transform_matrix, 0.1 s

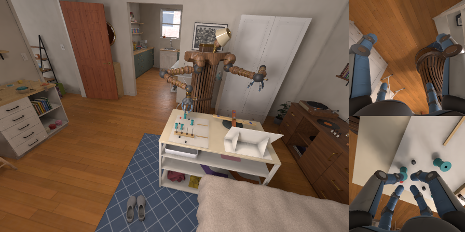R 360 -505 925, 0 0 -100, 63 -78 0, 33, tips 0 -26 179, 26 0 179, 0 26 179, -26 0 178. L 250 663 1080, 0 0 -100, 95 -31 0, 195, tips 0 110 179, 110 0 179, 0 -110 179, -110 0 179. Base. Camera 1699 -1247 1790, -78 34 -53, 37 93 6
right matrix: 0.779 0.627 0.000 0.360 0.627 -0.779 0.002 -0.505 0.001 -0.001 -1.000 0.925; gripper: 0.033; thumb: 0.000 -0.026 0.179; index: 0.026 0.000 0.179; middle: 0.000 0.026 0.179; ring: -0.026 0.000 0.178
left matrix: 0.309 0.951 0.000 0.250 0.951 -0.309 0.002 0.663 0.002 0.000 -1.000 1.080; gripper: 0.195; thumb: 0.000 0.110 0.179; index: 0.110 0.000 0.179; middle: 0.000 -0.110 0.179; ring: -0.110 0.000 0.179
base: 0.000 0.000 0.000

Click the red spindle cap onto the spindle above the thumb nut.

right matrix: 0.779 0.627 0.001 0.346 0.627 -0.779 0.002 -0.532 0.002 -0.001 -1.000 0.917; gripper: 0.032
left matrix: 0.309 0.951 0.000 0.250 0.951 -0.309 0.000 0.663 0.000 0.000 -1.000 1.080
